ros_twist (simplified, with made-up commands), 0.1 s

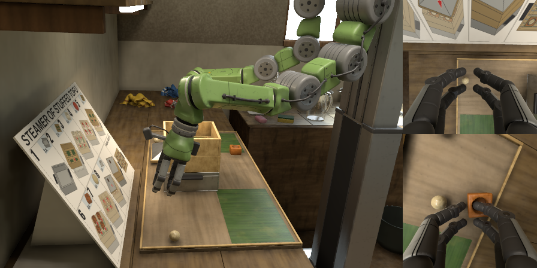R 525 -375 819, 17 -4 -98, 37 -92 10, 13, tips 18 -14 147, 18 14 146, -18 14 146, -18 -14 146. L 633 399 942, 30 0 -95, -1 -100 0, 13, tips 18 14 147, 18 -15 147, -18 -14 147, -18 14 147. Base. Camera 643 1201 1369, -11 -93 -34, -99 11 4

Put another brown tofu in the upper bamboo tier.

right_twist: {linear: {x: 0.000, y: 0.000, z: 0.000}, angular: {x: 0.00, y: 0.00, z: 0.00}}
right_gripper: {position: 0.006}
right_thumb: {thumb_x: 0.000, thumb_y: 0.061, thumb_z: -0.010}
right_index: {index_x: 0.000, index_y: -0.053, index_z: -0.001}
right_middle: {middle_x: 0.000, middle_y: -0.046, middle_z: -0.001}
right_ring: {ring_x: 0.000, ring_y: 0.043, ring_z: -0.001}
left_twist: {linear: {x: 0.000, y: 0.000, z: 0.000}, angular: {x: 0.00, y: 0.00, z: 0.00}}
left_gripper: {position: 0.013}
left_thumb: {thumb_x: 0.000, thumb_y: 0.000, thumb_z: 0.000}
left_index: {index_x: 0.000, index_y: 0.000, index_z: 0.000}
left_middle: {middle_x: 0.000, middle_y: 0.000, middle_z: 0.000}
left_ring: {ring_x: 0.000, ring_y: 0.000, ring_z: 0.000}
cmd_vel: {linear: {x: 0.000, y: 0.000}, angular: {z: 0.00}}
